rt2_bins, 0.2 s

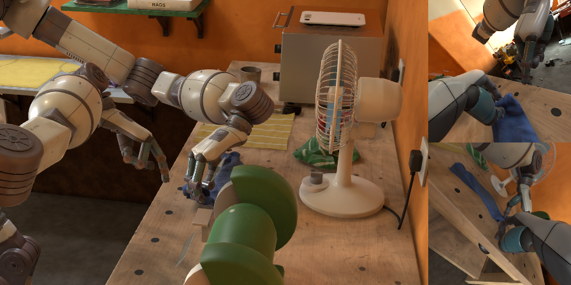R 533 -95 917, 5 -37 -93, 100 1 5, 0, tips 45 96 117, 41 136 149, 7 50 80. L 707 -108 899, -12 -22 -97, 46 85 -25, 4, tips 22 -48 151, 30 -72 153, 6 -73 154. Base. Camera 971 -1350 1614, -17 89 -42, 98 19 1

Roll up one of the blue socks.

0 128 128 128 128 128 128 255 128 128 128 128 128 128 128 128 128 131 132 133 117 134 128 255 128 128 128 128 128 128 128 128 128 128 128 128
